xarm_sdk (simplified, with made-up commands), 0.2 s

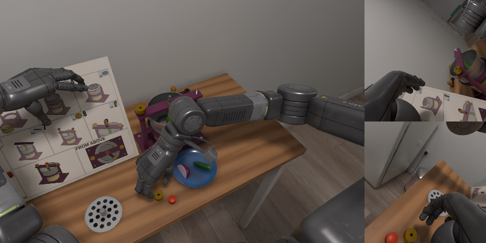R 364 198 64, 0 0 -100, -18 98 0, 36, tips 15 21 124, 23 72 126, 6 72 125, -10 40 66, -22 39 59. L 563 334 259, 32 -39 -87, -18 87 -45, 96, tips 15 12 123, 21 -106 124, 4 -106 125, -13 -107 122, -28 -104 102. Base. Camera 73 301 666, 57 -34 -75, -48 -87 2
right.set_servo_cartesian([363.7, 197.6, 64.0, -179.8, 0.0, -169.4])
right.set_gripper_position(319)
right.move_thumb(14.5, 21.1, 124.0)
right.move_index(23.4, 72.4, 125.6)
right.move_middle(5.8, 71.9, 124.9)
right.move_ring(-9.9, 40.4, 66.3)
right.move_little(-21.7, 39.1, 59.4)
left.set_servo_cartesian([563.2, 333.6, 259.2, -152.4, 12.0, -162.3])
left.set_gripper_position(850)
left.move_thumb(15.0, 12.0, 123.1)
left.move_index(21.1, -105.6, 124.2)
left.move_middle(4.0, -106.2, 125.3)
left.move_ring(-12.6, -106.9, 121.5)
left.move_little(-28.1, -104.4, 102.2)
base.move(0.0, 0.0, 0.0)

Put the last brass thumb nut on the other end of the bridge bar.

right.set_servo_cartesian([363.9, 196.7, 50.2, -179.8, 0.0, -169.5])
right.set_gripper_position(321)
right.move_thumb(14.6, 20.6, 124.0)
right.move_index(23.4, 72.5, 125.6)
right.move_middle(5.7, 72.0, 124.8)
right.move_ring(-9.9, 40.4, 66.4)
right.move_little(-21.5, 39.1, 59.4)
left.set_servo_cartesian([563.1, 333.7, 259.2, -152.5, 12.1, -162.4])
